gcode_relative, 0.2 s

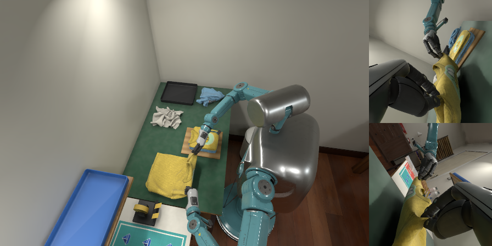R 423 29 125, 31 51 -80, -17 86 48, 0, tips 13 48 121, 23 54 126, 4 49 123. L 358 273 124, 52 -29 -80, -28 83 -48, 0, tips 16 -44 123, 21 -56 126, 4 -46 121. Base. Camera 164 594 1195, 30 -54 -78, -90 -43 -5

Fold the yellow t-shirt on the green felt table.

T1 G91 G1 X-17.1 Y-3.7 Z-14.8 A-1.1 B1.7 C1.5 S0.0
T2 G91 G1 X-17.0 Y-3.6 Z-14.1 A-0.5 B1.7 C-1.6 S0.0
